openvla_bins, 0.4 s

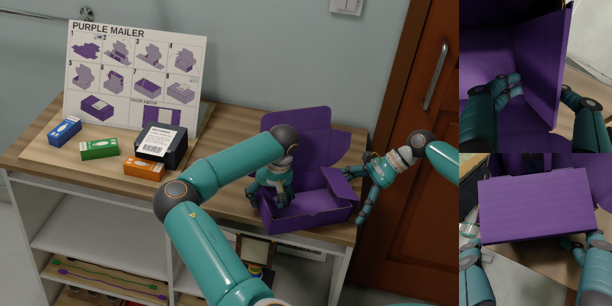R 304 116 1378, -74 59 33, -17 -63 75, 126, tips 0 -92 136, 12 84 143, -12 49 147. L 98 127 1355, -10 67 74, -99 2 -16, 45, tips 0 31 145, 12 -31 146, -12 -30 146. Base. Camera 995, 4 -76 -64

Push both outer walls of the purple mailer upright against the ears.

118 129 126 128 125 126 255 128 128 128 128 128 128 128 128 128 128 128 128 128 128 128 87 128 128 128 128 128 128 128 128 128 128 128 128
